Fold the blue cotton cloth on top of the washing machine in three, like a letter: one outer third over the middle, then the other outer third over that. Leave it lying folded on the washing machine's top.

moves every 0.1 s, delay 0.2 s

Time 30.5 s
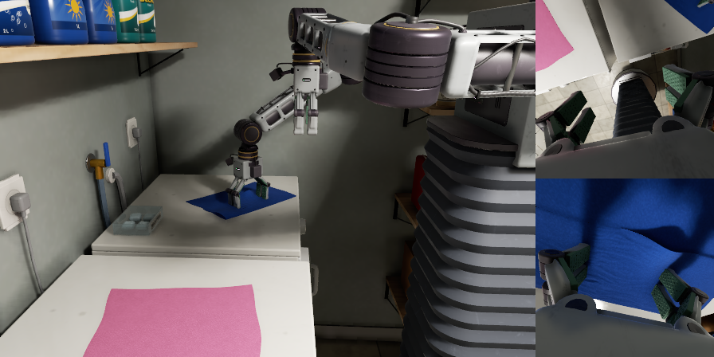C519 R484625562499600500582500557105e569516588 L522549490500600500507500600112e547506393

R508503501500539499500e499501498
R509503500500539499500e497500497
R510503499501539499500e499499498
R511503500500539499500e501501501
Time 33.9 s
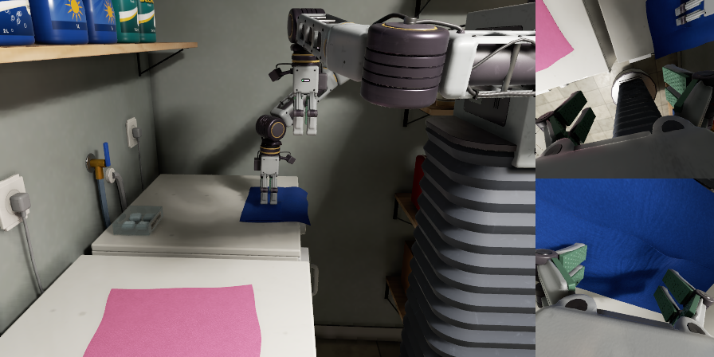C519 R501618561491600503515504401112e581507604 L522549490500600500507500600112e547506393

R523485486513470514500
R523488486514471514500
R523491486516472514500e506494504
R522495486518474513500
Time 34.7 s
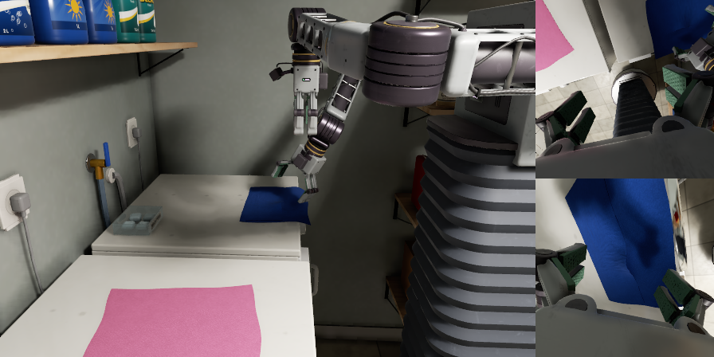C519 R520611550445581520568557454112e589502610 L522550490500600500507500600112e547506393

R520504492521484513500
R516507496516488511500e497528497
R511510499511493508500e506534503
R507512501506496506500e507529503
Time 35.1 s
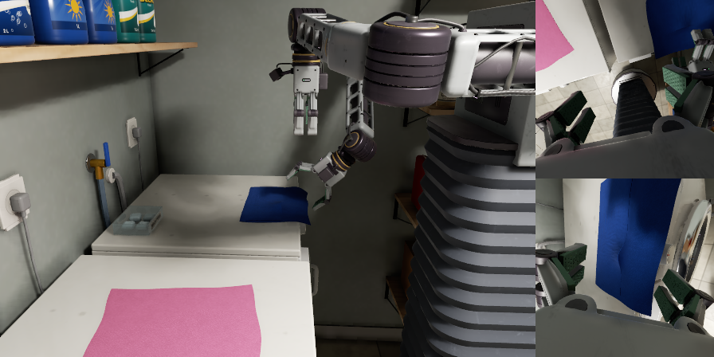C519 R528613547426563525563577490112e584509606 L522549490500600500507500600112e547506393

R501511500503498504500e502521498
R499512500501500502500e501515499
R498510500500500501500e502513499
R498506499500500501500e503511500
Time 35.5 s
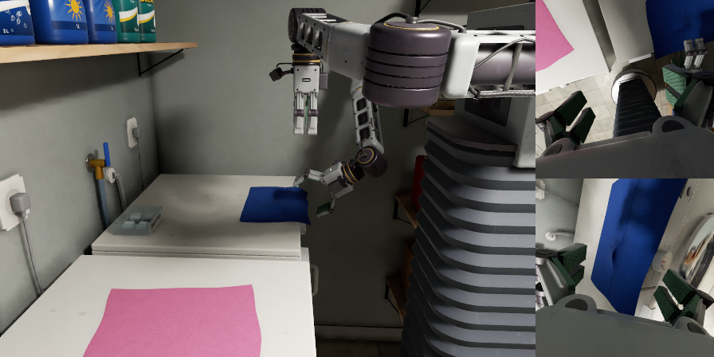C519 R529618547422557526558581497112e587519607 L522549490500600500507500600112e547506393

R500502500e502506500
hold
hold
R501499499
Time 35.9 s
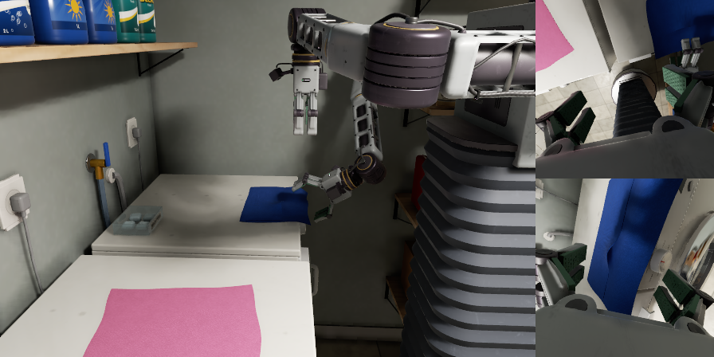C519 R528620547421556526557582497112e588522607 L522549490500600500507500600112e547506393

hold
hold
R500499499
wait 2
R501498499500500500460
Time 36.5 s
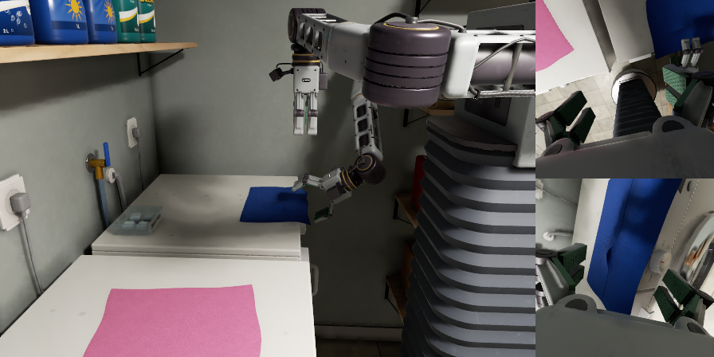C519 R528621547421556526557582497112e587522607 L522550490500600500507500600112e547506393

R501498499500500500460
R501498500500500500460
R501498500500500500460
R501498499500500500460
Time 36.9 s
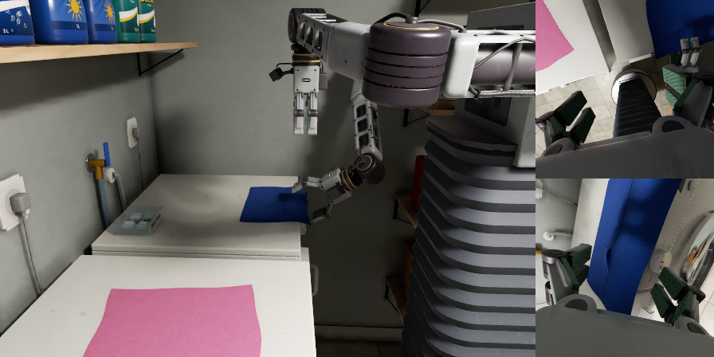C519 R528621547421556526558582497084e588522607 L522550490500600500507500600112e547506393

R501499499500500500460
R501499499500500500460
R501498499500500501473
R501498499
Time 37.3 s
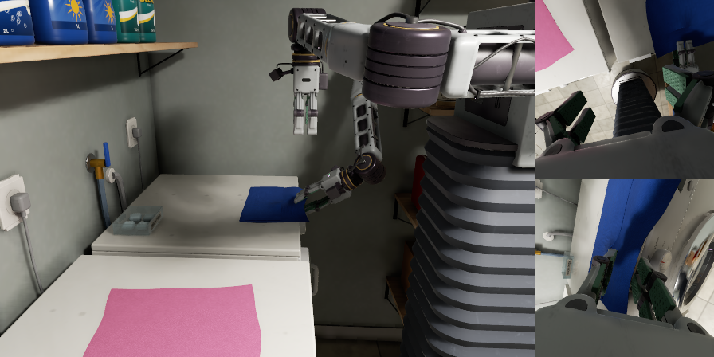C519 R528621547422557526558582497006e588522607 L522550490500600500507500600112e547506393

hold
R501500499501500499500
hold
hold
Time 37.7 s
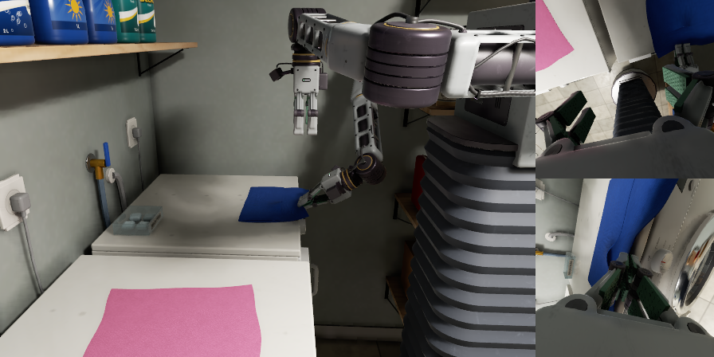C519 R528620547421555526557582496002e588522607 L522549490500600500507500600112e547506393

hold
hold
R499497500500500489500e507494507
R496493500499500479500e513490512
R494490500499500474500e513489512
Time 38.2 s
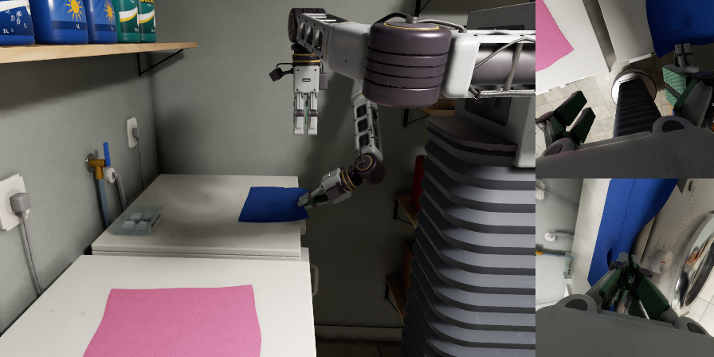C519 R528619547426563526564577496002e589521608 L522549490500600500507500600112e547506393

R493490500499500475500e508494507
R492489500499500476500e503496503
R490488499500500477500e496501497
R489485498501501477500e489502492
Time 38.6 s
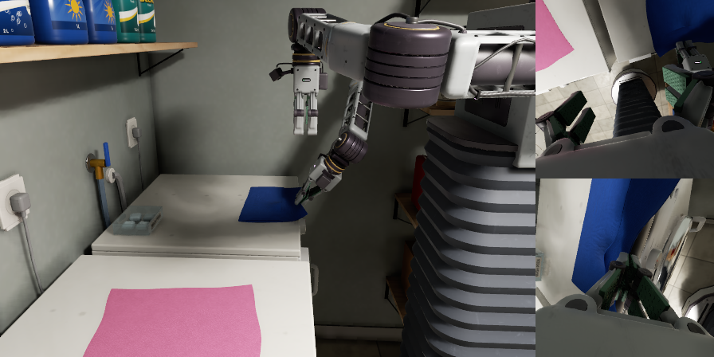C519 R525616548449583525585553495002e593518612 L522550490500600500507500600112e547506393

R488484498503501476500e482506486
R484479498505501475500
R480476497508500474500
R476468495512499478500
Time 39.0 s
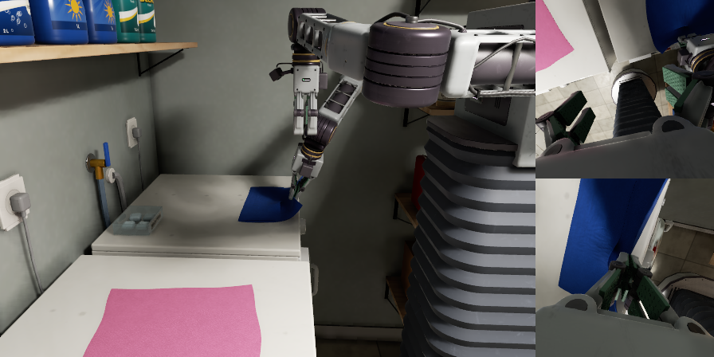C519 R517609548485594530598517496002e586519607 L522550490500600500507500600112e547506393

R475465494514499482500
R472472494513498486500
R468482495511497488500
R466493497507497490500
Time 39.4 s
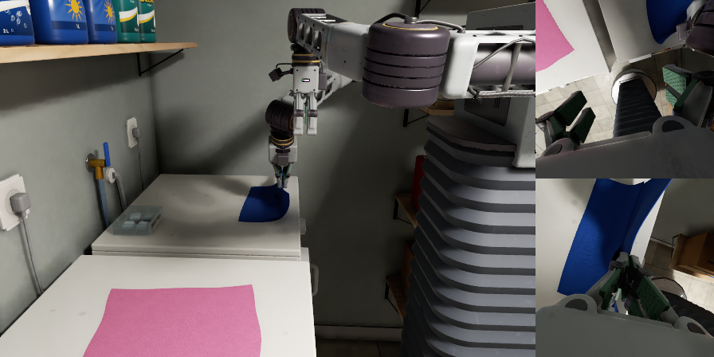C519 R507598546506589544600494498002e571516591 L522550490500600500507500600112e547506393

R466500498504497493500e477503458
R467504500503497495500
R469506500502498496500
R473510501500499496500
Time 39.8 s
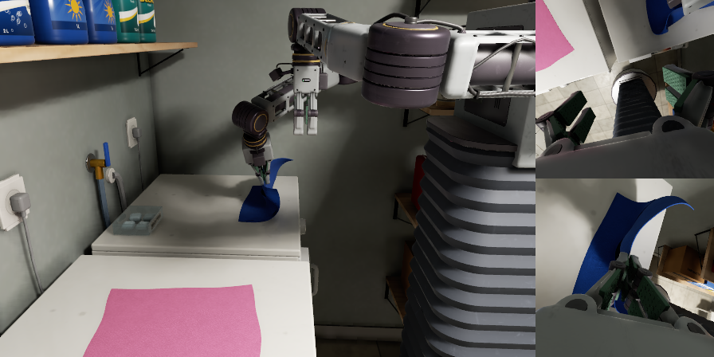C519 R493597545515584551598481501002e561517574 L522550490500600500507500600112e547506393

R477514502497499496500
R482519504494500497500
R485523505491502499500
R490525508487505500500
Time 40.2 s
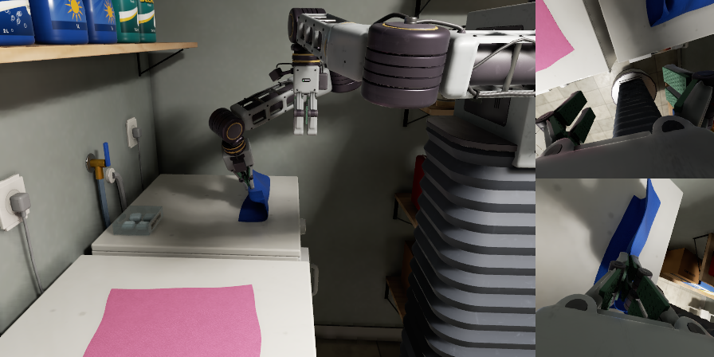C519 R482603545522585548597474502002e557522561 L522550490500600500507500600112e547506393

R493524510485507502500
R496520510485509503500
R498516508487509502500
R500508505492506501500
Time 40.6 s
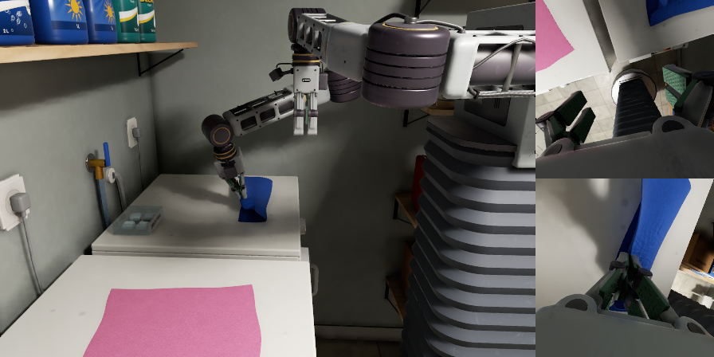C519 R478613548525593528597475498002e558529558 L522550490500600500507500600112e547506393

hold
hold
hold
hold
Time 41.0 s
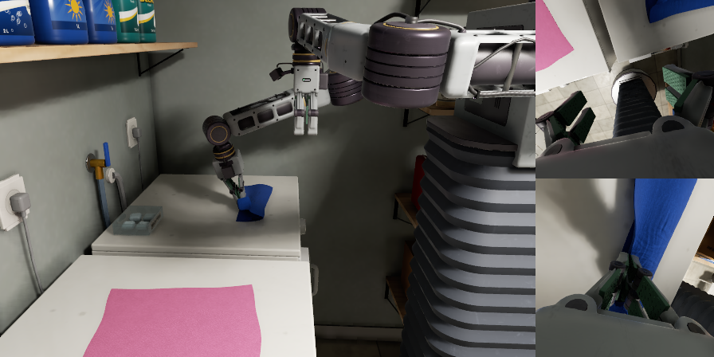C519 R477615550526595519597475495002e558530557 L522549490500600500507500600112e547506393

hold
hold
hold
hold
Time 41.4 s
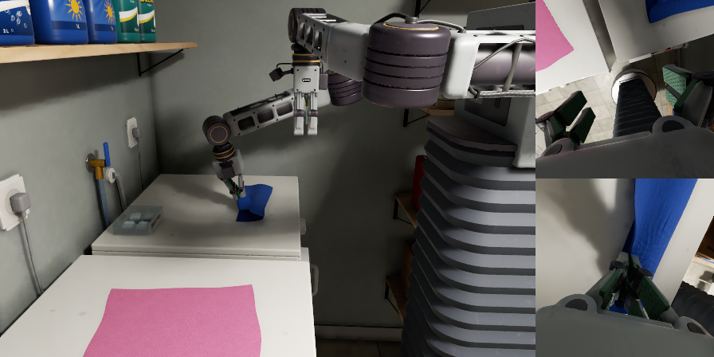C519 R477615550526595519597475495002e558530557 L522550490500600500507500600112e547506393

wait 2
R501497501500500501540
R499494503499500502540
R497492504498501502540
R497488504497501502540
R496483504497501503540
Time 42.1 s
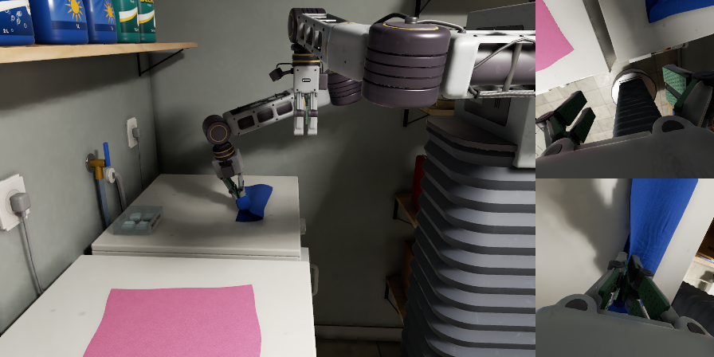C519 R476615551525595518597476495019e558530558 L522550490500600500507500600112e547506393

R495478505497501505540
R495474505497501506540
R497471505496501507540
R502467503496500507523
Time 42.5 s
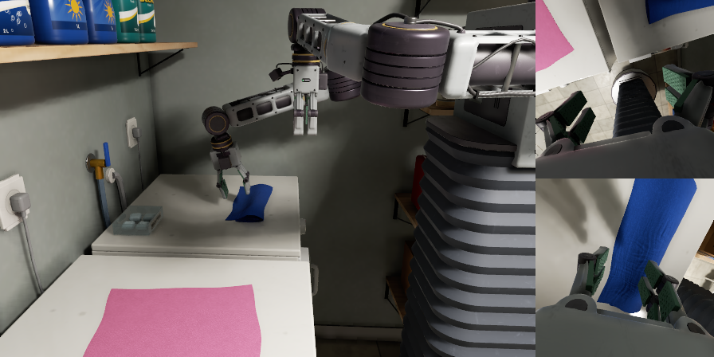C519 R473608552520597513598481495080e559526566 L522550490500600500507500600112e547506393

R508466501496500506500
R512464500496500506500e513485532
R515461500495501506500
R517460500495501506500
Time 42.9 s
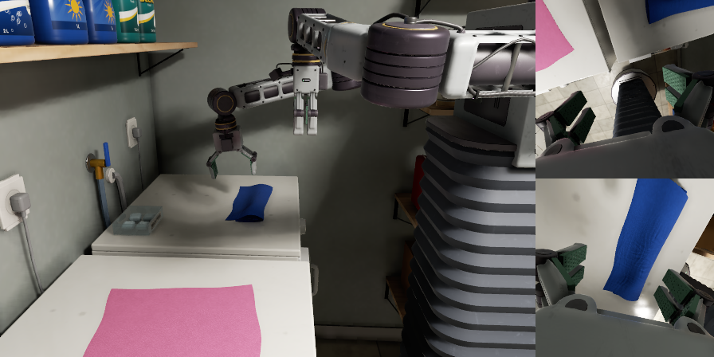C519 R474595554510599508599490495112e565520582 L522550490500600500507500600112e547506393

R517464500496500506500
R515471499497500504500
R509483499498500502500
R503493498
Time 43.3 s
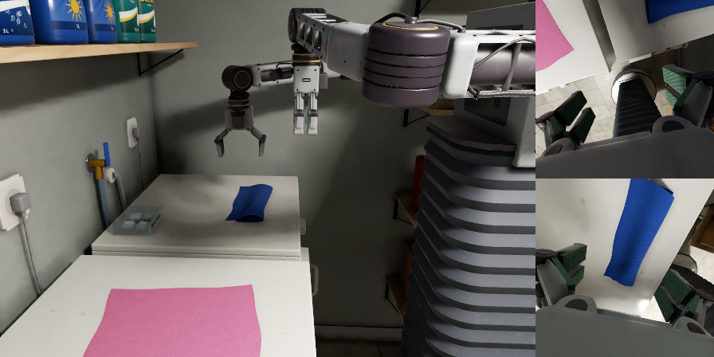C519 R481579554500600501600500495112e574515596 L522549490500600500507500600112e547506393

hold
hold
hold
hold
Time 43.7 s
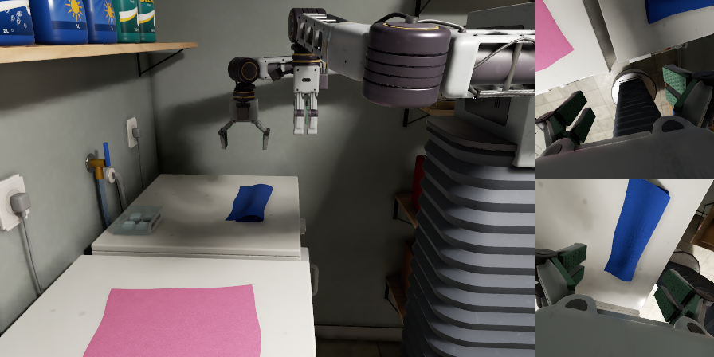C519 R481578554500600500600500495112e575515596 L522550490500600500507500600112e547506393

hold
hold
hold
hold
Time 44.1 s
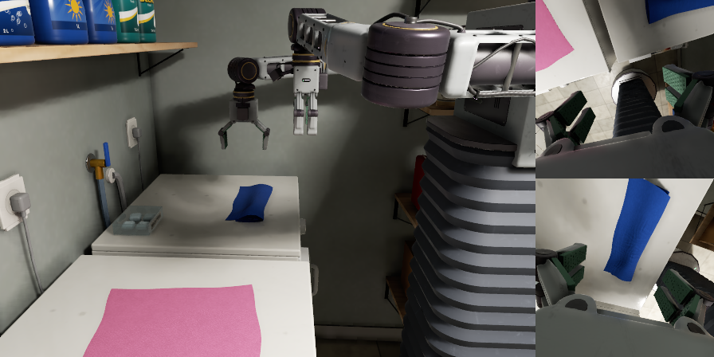C519 R482578554500600500600500495112e575515596 L522549490500600500507500600112e547506393

hold
hold
hold
hold
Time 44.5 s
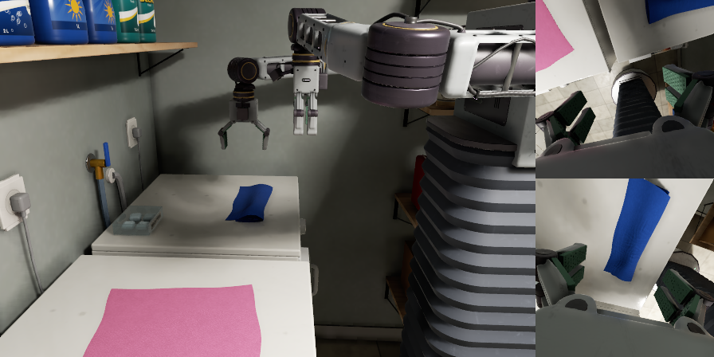C519 R481578554500600500600500495112e575515596 L522550490500600500507500600112e547506393

hold
hold
hold
hold
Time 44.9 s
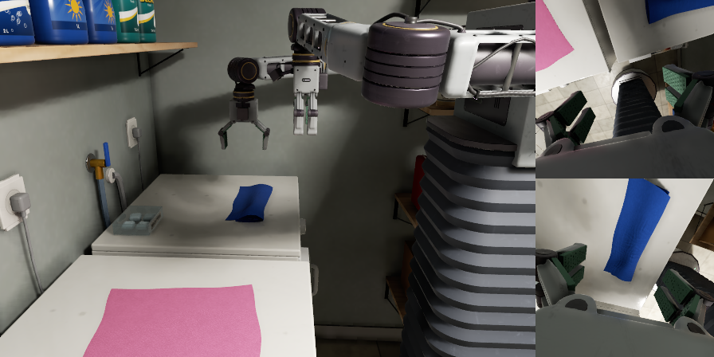C519 R482578554500600500600500495112e575515596 L522550490500600500507500600112e547506393

done
